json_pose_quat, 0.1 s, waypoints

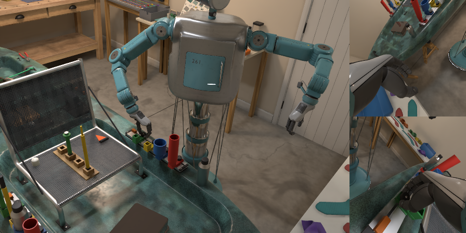R 327 -255 29, -1 -1 -100, 35 94 -1, 20, tips 16 28 124, 24 63 125, 6 64 125. L 364 459 245, -24 20 -95, -73 61 31, 40, tips 15 -19 124, 24 -74 125, 6 -74 126. Base. Camera 1652 123 1066, -82 -14 -55, -21 98 6
{"right": {"position": [0.327, -0.255, 0.029], "rotation": [0.003, -0.177, -0.984, 0.004], "gripper": 0.020, "thumb": [0.016, 0.028, 0.124], "index": [0.024, 0.063, 0.125], "middle": [0.006, 0.064, 0.125]}, "left": {"position": [0.364, 0.459, 0.245], "rotation": [0.066, 0.419, -0.894, -0.142], "gripper": 0.040, "thumb": [0.015, -0.019, 0.124], "index": [0.024, -0.074, 0.125], "middle": [0.006, -0.074, 0.126]}, "base": [0.000, 0.000, 0.000]}

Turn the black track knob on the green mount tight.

{"right": {"position": [0.328, -0.253, 0.029], "rotation": [0.001, -0.492, -0.871, -0.002], "gripper": 0.005, "thumb": [0.017, 0.040, 0.121], "index": [0.023, 0.057, 0.123], "middle": [0.006, 0.058, 0.123]}, "left": {"rotation": [0.066, 0.416, -0.896, -0.142], "thumb": [0.017, -0.019, 0.125], "middle": [0.006, -0.073, 0.125]}}
